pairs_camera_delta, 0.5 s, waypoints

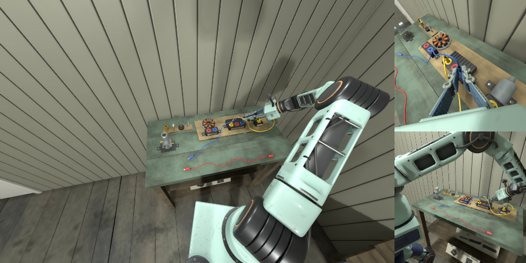R 311 -82 831, -67 24 70, 36 -72 59, 10. Base. Camera 682, 0 -64 -77

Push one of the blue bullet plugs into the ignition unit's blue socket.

position x=+3 y=+4 z=+3 rotation rx=-0.1 ry=+0.2 rz=-0.2 grip=-10 | base forward=+0 left=+0 turn_left=+0.0
